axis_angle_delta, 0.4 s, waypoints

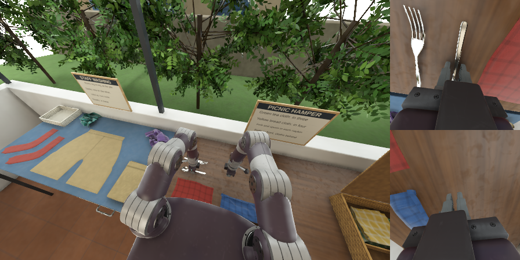R 452 -111 64, 1 0 -100, 100 -3 1, 13. L 434 145 17, 1 0 -100, -100 -5 -1, 24. Base. Head 15 48. Camera 20 21 959, 64 17 -75, 26 -97 0

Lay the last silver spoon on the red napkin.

right position: 0.0 0.0 0.0
left position: 0.0 0.0 0.0; gripper: 1.8
base: 0.0 0.0 0.0
